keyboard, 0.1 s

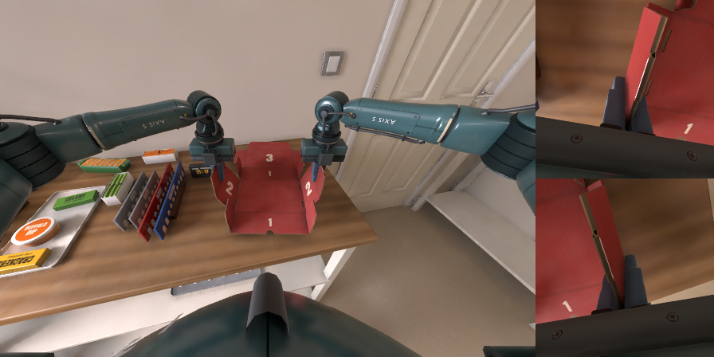R 149 361 407, 1 100 0, 100 -1 -1, 3. L -147 360 409, -1 100 -1, 100 1 0, 2. Base. Head 0 42. Camera 477, 0 67 74, 100 0 0

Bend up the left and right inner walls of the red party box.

R> a5 r3 z40 L> d4 r2 z40
